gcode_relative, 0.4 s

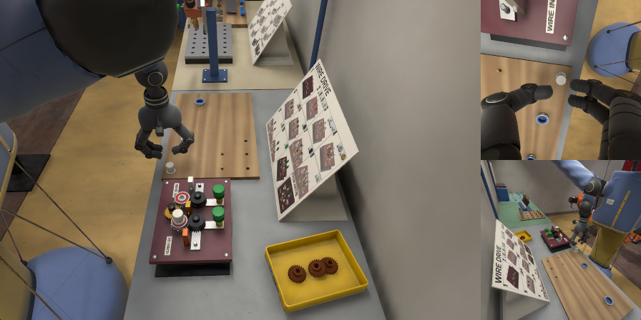R 584 -16 77, -1 -1 -100, -98 17 1, 26, tips 0 -25 158, 15 24 160, -15 23 160. Base. Camera 590 -725 730, 21 67 -71, 96 -29 1

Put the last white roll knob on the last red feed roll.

G91 G1 X0.4 Y0.9 Z-14.8 A-0.2 B0.1 C8.3 S26.4
